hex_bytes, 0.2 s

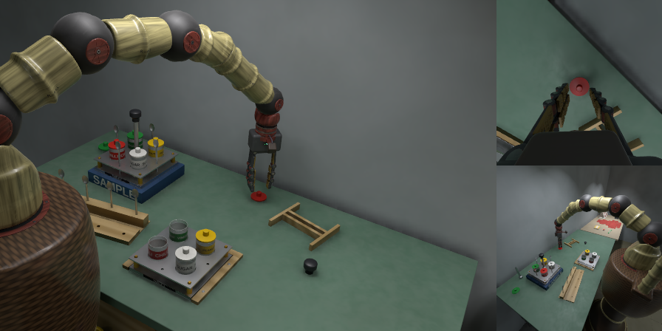R 104 834 1350, 0 100 0, 97 0 24, 45. Base. Camera 896, 4 50 87, 100 -8 0

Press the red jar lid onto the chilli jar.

802806897800800800A8F800800800
